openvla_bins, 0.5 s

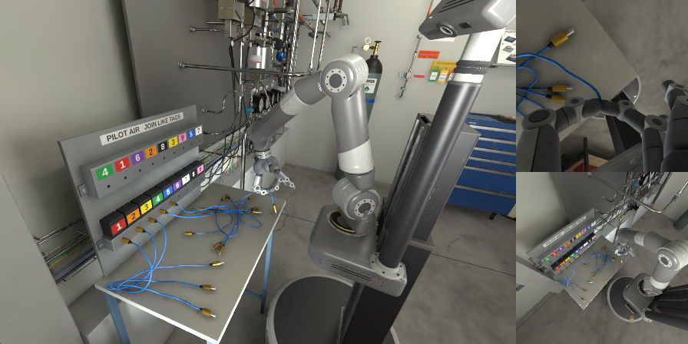R 55 90 1053, 16 90 41, 91 -30 29, 0, tips 0 -13 159, 30 98 175, 0 6 161, -30 106 172. Camera 1353, 6 -89 -45

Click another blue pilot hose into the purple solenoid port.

112 148 180 124 127 127 0 128 128 128 128 126 128 128 128 128 128 128 128
